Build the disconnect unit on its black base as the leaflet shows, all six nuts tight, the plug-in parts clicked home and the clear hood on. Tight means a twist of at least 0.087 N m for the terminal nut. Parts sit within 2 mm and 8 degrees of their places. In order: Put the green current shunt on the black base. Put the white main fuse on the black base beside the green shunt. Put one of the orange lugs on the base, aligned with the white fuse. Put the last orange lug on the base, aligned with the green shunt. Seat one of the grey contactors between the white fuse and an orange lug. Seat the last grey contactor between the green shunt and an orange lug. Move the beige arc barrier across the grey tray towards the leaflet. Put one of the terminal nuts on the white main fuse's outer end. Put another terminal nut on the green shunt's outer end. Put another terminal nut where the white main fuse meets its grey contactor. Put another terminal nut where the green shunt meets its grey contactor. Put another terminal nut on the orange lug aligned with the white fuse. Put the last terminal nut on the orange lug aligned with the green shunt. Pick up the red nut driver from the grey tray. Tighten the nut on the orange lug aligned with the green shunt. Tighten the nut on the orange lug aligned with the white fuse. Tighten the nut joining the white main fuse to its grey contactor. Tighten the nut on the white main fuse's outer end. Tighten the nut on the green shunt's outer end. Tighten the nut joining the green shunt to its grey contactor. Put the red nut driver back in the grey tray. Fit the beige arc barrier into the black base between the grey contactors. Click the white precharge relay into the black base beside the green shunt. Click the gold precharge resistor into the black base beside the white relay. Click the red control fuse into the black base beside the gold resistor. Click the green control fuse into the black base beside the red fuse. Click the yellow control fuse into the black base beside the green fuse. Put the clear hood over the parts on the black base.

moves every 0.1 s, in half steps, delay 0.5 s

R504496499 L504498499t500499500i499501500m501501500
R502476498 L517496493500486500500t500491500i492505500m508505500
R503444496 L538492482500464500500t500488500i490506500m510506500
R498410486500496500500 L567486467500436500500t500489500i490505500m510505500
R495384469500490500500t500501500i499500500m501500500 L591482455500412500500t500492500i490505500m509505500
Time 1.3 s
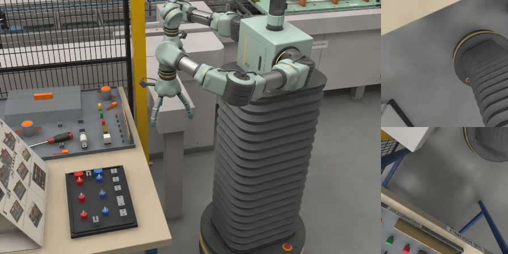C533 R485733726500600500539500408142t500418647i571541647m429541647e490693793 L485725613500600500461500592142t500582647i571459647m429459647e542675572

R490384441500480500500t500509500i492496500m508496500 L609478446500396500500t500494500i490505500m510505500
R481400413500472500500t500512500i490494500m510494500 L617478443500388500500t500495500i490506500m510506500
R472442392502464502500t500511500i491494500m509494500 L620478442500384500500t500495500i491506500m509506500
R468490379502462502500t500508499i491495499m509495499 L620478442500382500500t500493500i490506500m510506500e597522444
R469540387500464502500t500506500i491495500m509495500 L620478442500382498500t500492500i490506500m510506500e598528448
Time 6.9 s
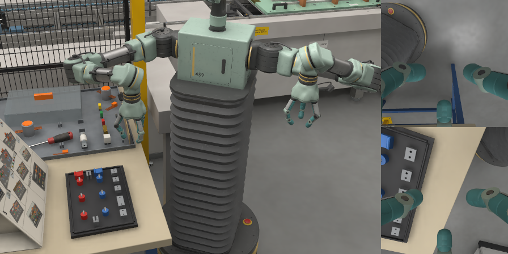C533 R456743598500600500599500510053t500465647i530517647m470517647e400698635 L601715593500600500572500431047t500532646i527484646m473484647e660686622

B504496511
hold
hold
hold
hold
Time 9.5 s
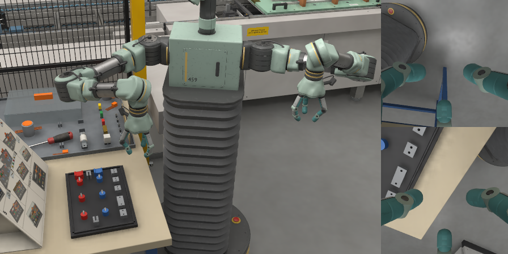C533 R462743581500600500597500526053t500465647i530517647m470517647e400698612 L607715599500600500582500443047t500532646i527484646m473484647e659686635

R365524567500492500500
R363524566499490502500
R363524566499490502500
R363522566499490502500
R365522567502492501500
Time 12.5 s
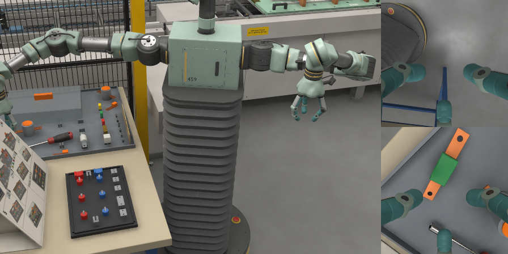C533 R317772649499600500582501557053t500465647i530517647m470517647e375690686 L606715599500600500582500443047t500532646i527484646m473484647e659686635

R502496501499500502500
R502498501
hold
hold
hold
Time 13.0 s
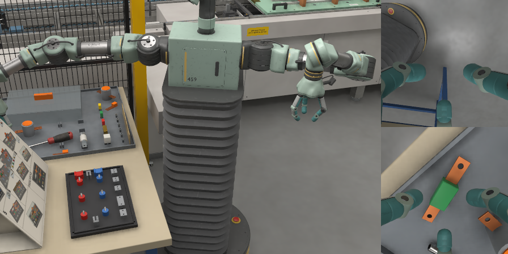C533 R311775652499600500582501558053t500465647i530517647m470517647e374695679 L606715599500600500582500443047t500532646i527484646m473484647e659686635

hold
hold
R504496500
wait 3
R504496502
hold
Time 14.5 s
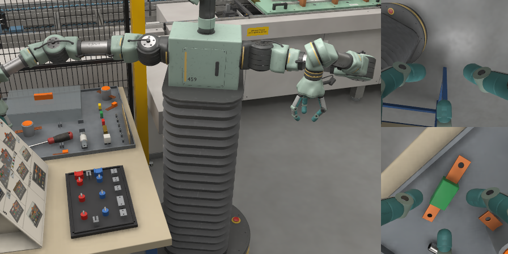C533 R312775652498600500582502558053t500465647i530517647m470517647e374694679 L606715599500600500582500443047t500532646i527484646m473484647e659686635

R501504503500500500500
hold
hold
Rt500504500i496498500m503498500
Rt500505500m504498500
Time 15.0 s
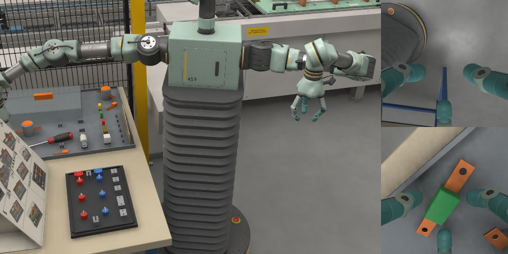C533 R312784652497600499581502558053t500465647i530517647m470517647e374698676 L606715599500600500582500443047t500532646i527484646m473484647e659686635

Rt500505500i496498500m504498500
Rt500505500i496498500m504498500
Rt500505500i496498500m504498500
Rt500505500i496498500m504498500
Rt500505500i496497500m504497500
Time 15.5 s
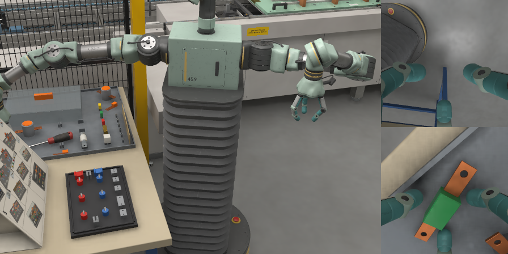C533 R312785652498600500581502558050t500467647i529517647m471517647e374699675 L606715599500600500582500443047t500532646i527484646m473484647e659686635

Rt500505500i496497500m504497500
Rt500501500i499499500m500499500
Rt500504498i495497498m505497498
Rt500508496i490494495m510494495
Rt500511495i488493494m513493494
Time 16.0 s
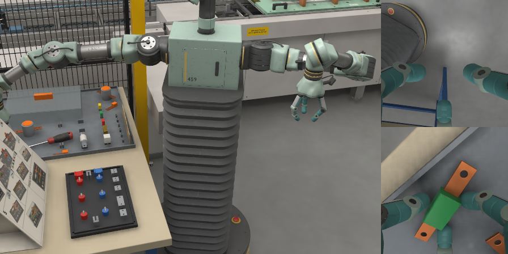C533 R312785652498600500581502558036t500475647i523514647m477514647e374699675 L606715599500600500582500443047t500532646i527484646m473484647e659686635

Rt500507497i496496498m506494497
Rt500507497i500498500m504493498
R504496502i502498501m503492498
Ri501497500m503492498
hold
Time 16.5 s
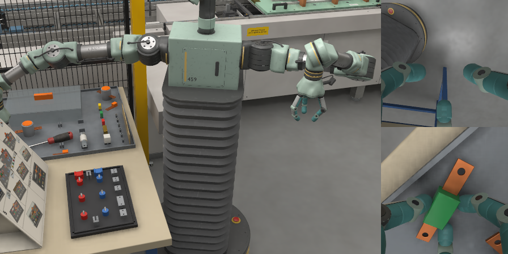C533 R312785652498600500581502558029t500477646i518512645m481513646e374699675 L606715599500600500582500443047t500532646i527484646m473484647e659686635

Rt500508497m503491498
hold
hold
R510468498t500509497i502497500m503491497
R520444492500498500500
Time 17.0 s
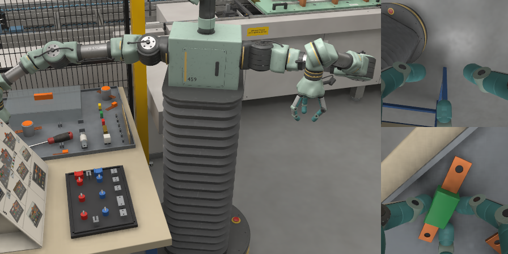C533 R312785652498600500581502558028t500477646i517511645m481513646e374699676 L606715599500600500582500443047t500532646i527484646m473484647e659686635

R546430478
R576434464500496500500e505452580
R603448448500494500500e509460578
R621460439500492500500t500511496i500496500m504491497
R631470433500492500500t500512495i499495499m505490496
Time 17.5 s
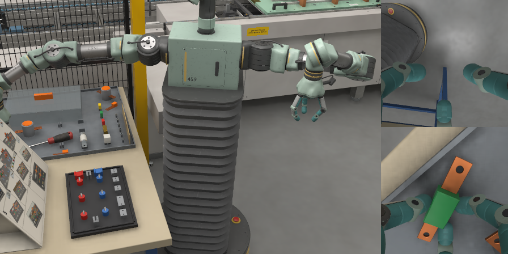C533 R313782651498600500581502559028t500476647i517511645m481512646e374696678 L606715599500600500582500443047t500532646i527484646m473484647e659686635

R636476431498492499500i498495499m506489496
R639478430498492499500t500511495
R639478430498492499500
R638478432501492498500i499495499
R638480432501492498500
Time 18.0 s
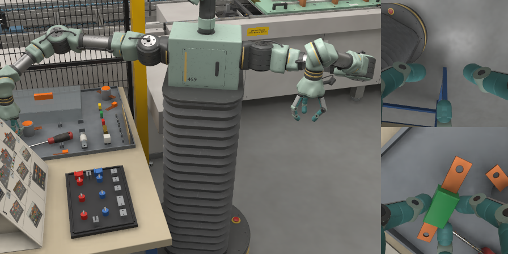C533 R331772642497600500579502562028t500476647i517510645m481512646e375688692 L606715599500600500582500443047t500532646i527484646m473484647e659686635

R638480432501492498500
R636480431
R636480431498492499500
R636480431500492500500
R638480432500492500500
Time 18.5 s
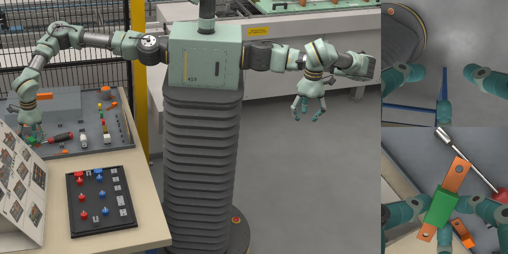C533 R358769628497600500575502566028t500476646i517510645m481511646e376686693 L606715599500600500582500443047t500532646i527484646m473484647e659686635

R638480432501492498500i500495499
R636482431501492498500
R634484432500492500500e505536385
R619494438500494500500e512534390
R601508449500494500500
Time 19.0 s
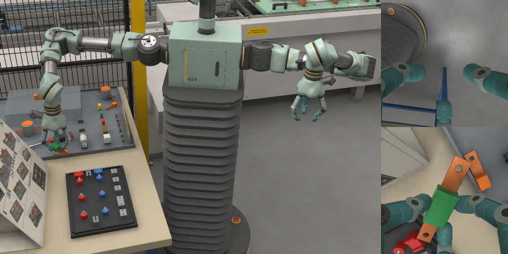C533 R385765614497600500572502570028t500476646i517510645m481511646e374690682 L606715599500600500582500443047t500532646i527484646m473484647e659686635

R570512467
hold
hold
R504498502498500499500
R501498503
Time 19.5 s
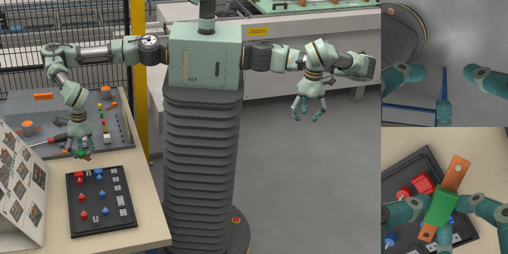C533 R409764601497600500568502573028t500476646i518510645m481511646e375698661 L606715599500600500582500443047t500532646i527484646m473484647e659686635

hold
hold
B500500499
B502502493
B504505483
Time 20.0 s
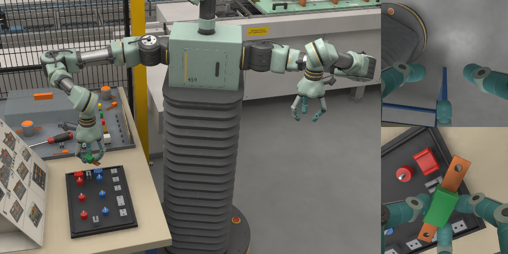C533 R414765599498600500568502574028t500476646i518510645m481511646e376699657 L606715599500600500582500443047t500532646i527484646m473484647e659686635

B506509471
B508512460
B511515449
B514517440
B516519432
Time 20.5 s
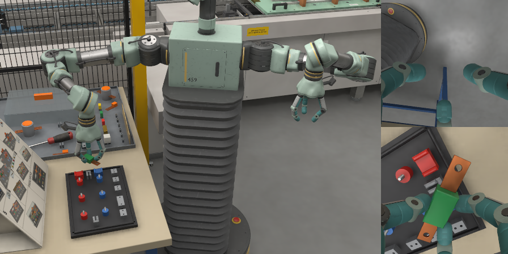C533 R413765600498600499569502572028t500476646i518510645m481511646e377699659 L605715597500600500581500442047t500532646i527484646m473484647e659686632

B517521425
B518523419
B519524415
B520524413
B520524413
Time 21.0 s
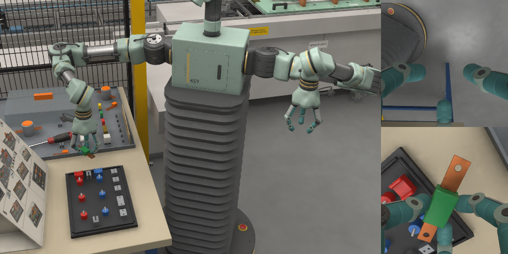C533 R407765614498600500581502559028t500476646i518510645m481511646e382700678 L596715576500600500569500428047t500532646i527484646m473484647e654686601

B520524414
B520524416
B519522420
B517521427
B514519434
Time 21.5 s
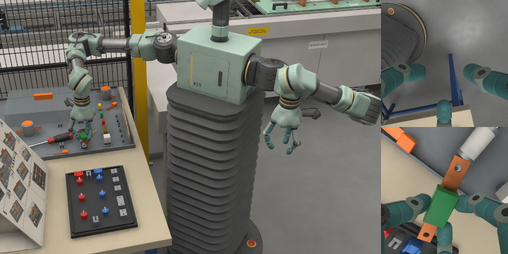C533 R403765638498600500594502533028t500476646i518510645m481511646e397699708 L573715548500600500546500411047t500532646i527484646m473484647e636686555

B512517442
B511513452
B509511463
B506508474
B503504485
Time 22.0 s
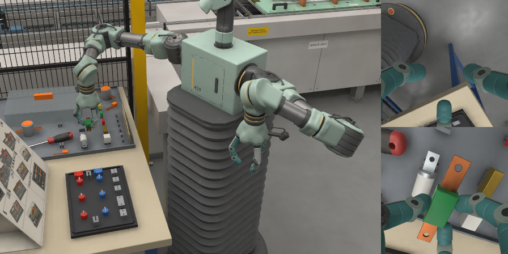C533 R404765660498600501600502507028t500476646i518510645m481511646e417699729 L545716528500600500521500402047t500532646i527484646m473484647e608686519

hold
hold
hold
hold
hold
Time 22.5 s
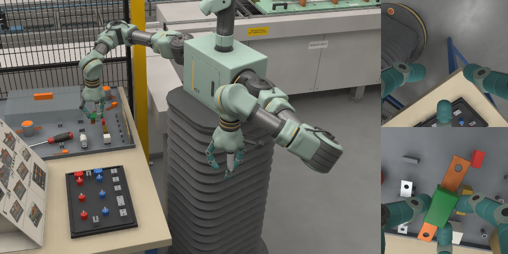C533 R407765670498600501600502495028t500476646i518510645m481511646e428699737 L530716522500600500509500400047t500532646i527484646m473484647e592686505

hold
R508496474500498500500
R515496445
R524496406500494500500
R529498379501494502500
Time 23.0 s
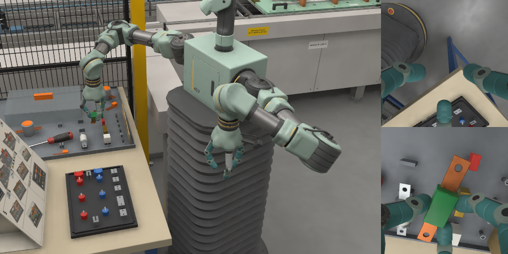C533 R407765670498600501600502495028t500476646i518510645m481511646e428699737 L530715523500600500509500400047t500532646i527484646m473484647e592686505

R534498360501492502500
R535498353501492502500
R536496350500492500500
R537496352500492500500
R536496350498492501500
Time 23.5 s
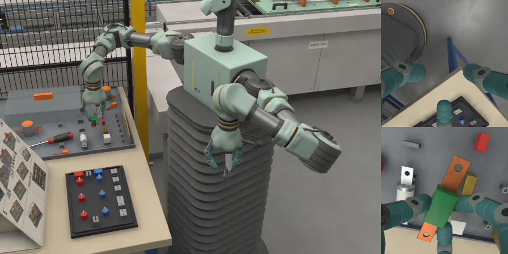C533 R410765659498600501600502497028t500476646i518510645m481511646e422702727 L530715523500600500509500400047t500532646i527484646m473484647e592686505

R538496351498492501500
R538496349498492501500
R536496350501492502500
R536496350501492502500
R537496352501492502500
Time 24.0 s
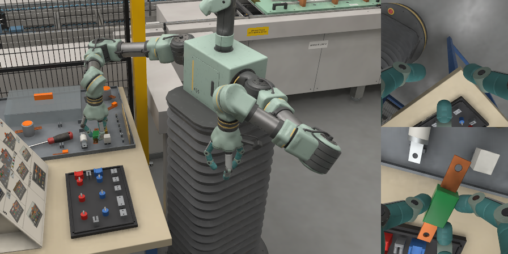C533 R415765633498600502600502502028t500476646i518510645m481511646e413707705 L530715523500600500509500400047t500532646i527484646m473484647e592686505

R537496352498492501500
R537498352498492501500
R535498353498492501500
R535500353498492501500
R535508357498492501500
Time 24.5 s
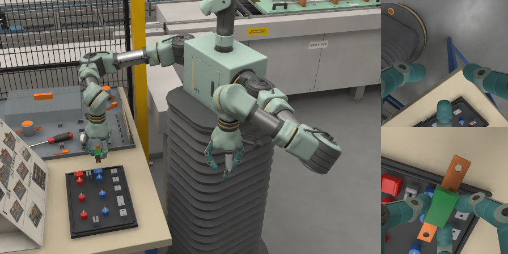C533 R423765600497600502600503508028t500476646i518510645m481511646e411708667 L530716522500600500509500400047t500532646i527484646m473484647e592686505

R534522366498494501500
R526540401499494503500
R516554438
R506546473
R501526493498500501500
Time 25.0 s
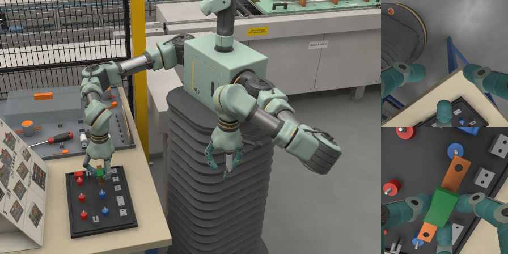C533 R430766570497600502599503513028t500476646i518510645m481511646e420707638 L531716522500600500509500400047t500532646i527484646m473484647e592686505

hold
R502500504
hold
hold
hold
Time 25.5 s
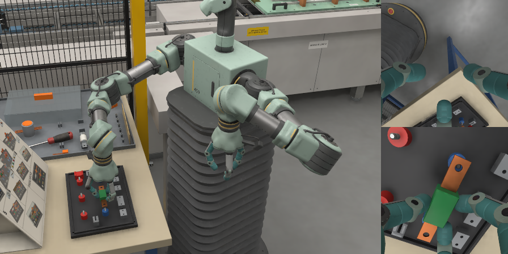C533 R433774556496600502599504516028t500476646i518510645m481511646e429711625 L531716522500600500509500400047t500532646i527484646m473484647e591686505

hold
R499496507
hold
hold
hold
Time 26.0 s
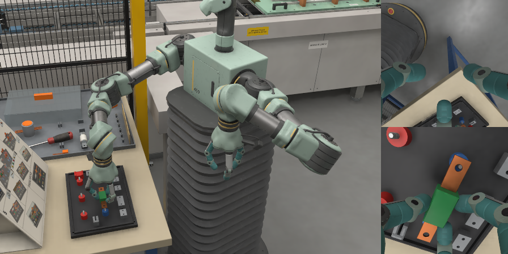C533 R433775556496600502599504516028t500476646i518510645m481511646e429711625 L531716522500600500509500400047t500532646i527484646m473484647e592686505

R500498504
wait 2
R502496504502500499500
R503496503504500500500
R505498502507500501500
R507502501
R505506502
R502508504
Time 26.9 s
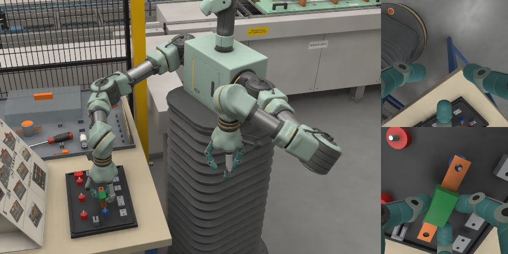C533 R433775556496600502599504516028t500476646i518510645m481511646e429711626 L531716522500600500509500400047t500532646i527484646m473484647e592686505

R500510504
R500510504
R502510504
R502510504
R502510504
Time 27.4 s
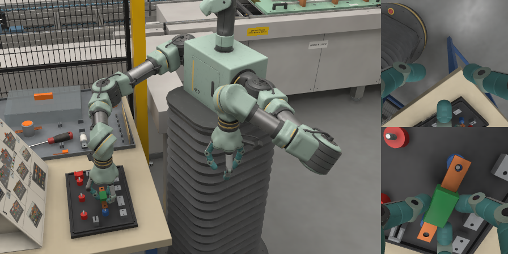C533 R433775556496600505599504516028t500476646i518510645m481511646e430711624 L531716522500600500509500400047t500532646i527484646m473484647e592686505

R501510502
R501508502
hold
hold
Rt500510496i500496499m505494497
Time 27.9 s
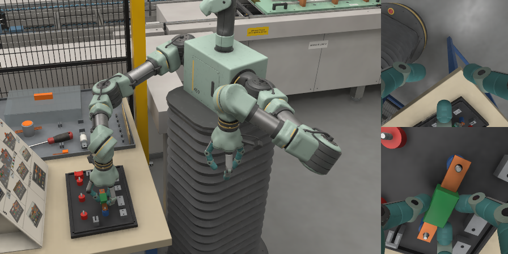C533 R433778556496600505599504516028t500476646i518510645m481511646e431713624 L531715522500600500509500400047t500532646i527484646m473484647e592686505

Rt500504499i500498500m502497499
Rt500499500i501500500m499500500
Rt500498500i502501500m498500500
R500500504t500497500i503502500m497501500
Rt500496500i504502500m496502500
Rt500494500i507504501m493503501
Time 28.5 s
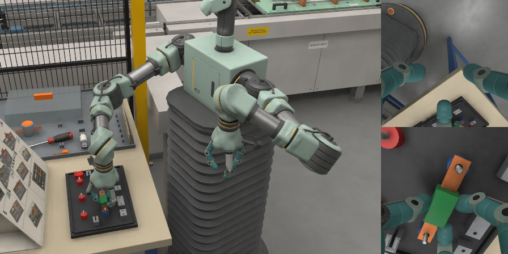C533 R433779556495600505599504516029t500475647i519510646m481512645e431713624 L531715523500600500509500400047t500532646i527484646m473484647e592686505

Rt500496500i506504501m494503501
hold
hold
R502496504m499501500
R501474506i501501500
R498448514
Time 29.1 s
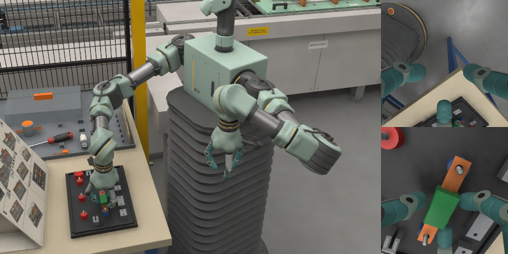C533 R433780556496600505599504516043t500469647i525514646m475515646e431714624 L531715523500600500509500400047t500532646i527484646m473484647e592686505

R485434544500498500500
R470438584499496498500t500498500i502501500m498501500
R457456618t500497500i503502500m497501500e428486609
R450474637498496496500m497501500
R448488644498496496500
R447496646499494498500
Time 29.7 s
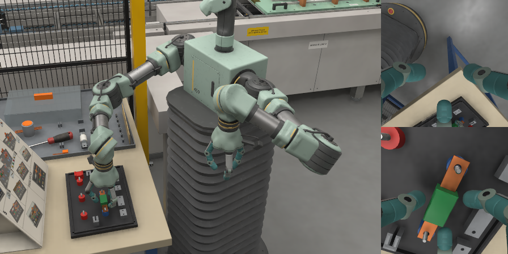C533 R433776557495600505599504516047t500468647i527516646m473516646e429710626 L531716522500600500509500400047t500532646i527484646m473484647e592686505

R449496646499494498500
R449496646499494498500
R449498646498496496500
R447498646498496496500
R447498646498496496500
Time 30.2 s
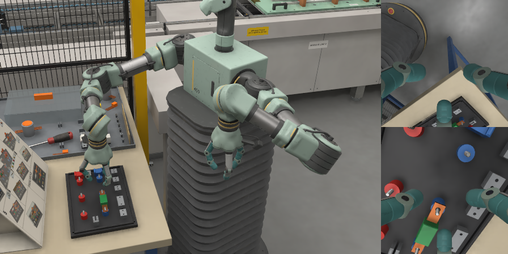C533 R424769580497600504598503519053t500465647i530518647m470517646e415709650 L530715523500600500509500400047t500532646i527484646m473484647e592686505

R447498646499496498500
R447498646499496498500
R447498646499496498500
R447500645497496499500
R449504641497494499500
